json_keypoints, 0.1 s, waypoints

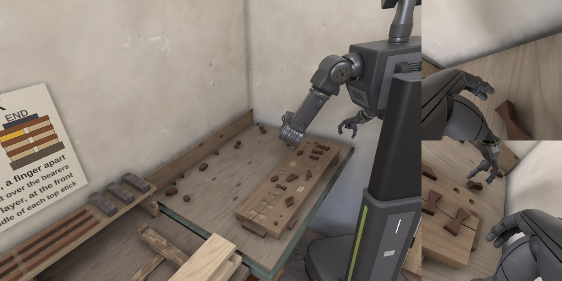R 269 -9 154, 4 2 -100, 86 50 4, 50, tips 13 8 104, 20 70 105, 5 71 106, -9 34 56, -18 33 50. L 481 226 63, 0 0 -100, -99 10 0, 77, tips 13 6 105, 20 -84 106, 5 -84 106, -9 -34 55, -18 -33 50. Base. Camera -843 743 837, 88 -3 -47, -10 -99 -11
{"right": {"points": [264.1, -11.2, 274.3, 238.5, -26.4, 152.9, 299.3, 8.9, 156.0], "thumb": [13.0, 7.7, 104.2], "index": [20.0, 70.4, 105.2], "middle": [5.0, 71.0, 105.5], "ring": [-8.6, 34.0, 55.7], "little": [-18.3, 32.7, 50.3]}, "left": {"points": [481.3, 225.8, 182.7, 432.6, 230.9, 62.8, 529.5, 220.9, 62.6], "thumb": [12.8, 5.8, 104.6], "index": [20.1, -84.2, 105.6], "middle": [5.2, -84.1, 105.6], "ring": [-8.7, -33.7, 55.2], "little": [-18.0, -32.6, 49.9]}, "base": [0.0, 0.0, 0.000]}

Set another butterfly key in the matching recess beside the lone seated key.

{"right": {"points": [263.8, -11.2, 274.8, 238.2, -26.4, 153.4, 298.8, 9.3, 156.5], "thumb": [13.3, 9.1, 105.0], "index": [20.0, 70.6, 105.2], "middle": [4.9, 71.1, 105.5], "ring": [-8.7, 34.0, 55.8], "little": [-18.1, 32.7, 50.4]}, "left": {"points": [480.5, 219.8, 172.7, 432.5, 225.8, 52.8, 528.6, 216.0, 52.7], "index": [20.0, -84.1, 105.6], "middle": [5.2, -84.3, 105.6], "ring": [-8.7, -33.7, 54.7], "little": [-17.6, -32.2, 49.6]}, "base": [-0.1, 0.0, 0.000]}
